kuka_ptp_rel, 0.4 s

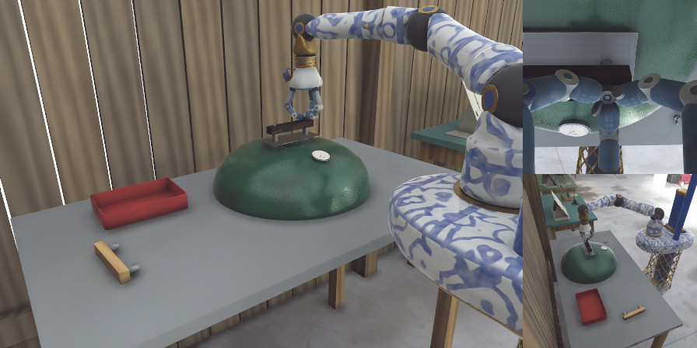R joints 34 72 77 60 112 -90 -36, 653 -53 193, -2 -2 -100, -51 -86 2, 11, tips 0 -16 133, 10 8 132, -11 5 132. Torso joints 562. Base. Camera -259 720 481, 78 -52 -36, -56 -82 -3

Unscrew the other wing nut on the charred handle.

PTP_REL {A1 0.39, A2 1.55, A3 3.01, A4 0.00, A5 -2.92, A6 -1.27, A7 -49.05}
GRIP(9.9)
SET_middle({middle_x 1.0, middle_y 1.7, middle_z 0.3})
